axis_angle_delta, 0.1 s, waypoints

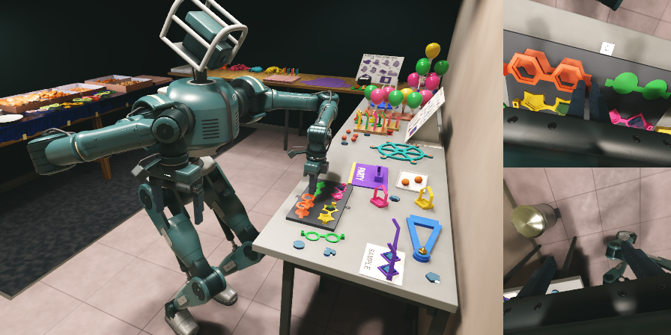R 356 -386 920, 0 0 -100, -97 -24 0, 100. L 397 166 764, -1 0 -100, -26 97 0, 9. Base. Camera 916 -796 1349, -58 70 -42, 77 64 1

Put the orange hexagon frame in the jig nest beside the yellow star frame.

right position: 0.0 0.0 0.1; rotation: -0.22 -0.33 0.92 0.5
left position: 0.0 0.0 -0.6; rotation: -0.12 -0.40 0.91 0.1; gripper: 0.0
base: 0.0 0.0 0.0
